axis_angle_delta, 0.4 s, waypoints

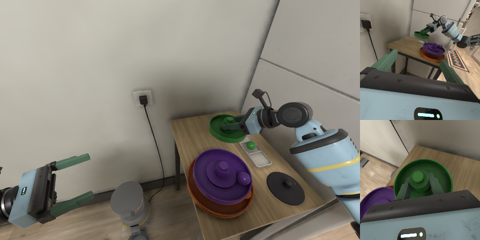R 646 -134 137, 43 67 -60, 85 -53 0, 43. L 366 273 161, 60 -80 -7, -80 -60 -1, 110. Base. Camera 213 10 498, 76 9 -64, 12 -99 0

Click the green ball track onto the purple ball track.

right position: -12.1 2.5 2.1; rotation: 0.00 -0.02 1.00 14.2; gripper: 3.3
left position: 0.0 0.0 0.0
base: 0.0 0.0 0.0
